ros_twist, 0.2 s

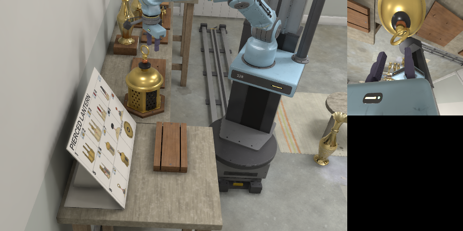R 541 -353 290, 1 0 -100, -50 -87 0, 42. Base. Camera 1686 245 986, -71 -30 -63, -43 90 6

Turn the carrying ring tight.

twist: {linear: {x: 0.000, y: -0.002, z: -0.035}, angular: {x: 0.01, y: 0.03, z: 0.00}}
gripper: {position: 0.042}
cmd_vel: {linear: {x: 0.000, y: 0.000}, angular: {z: 0.00}}
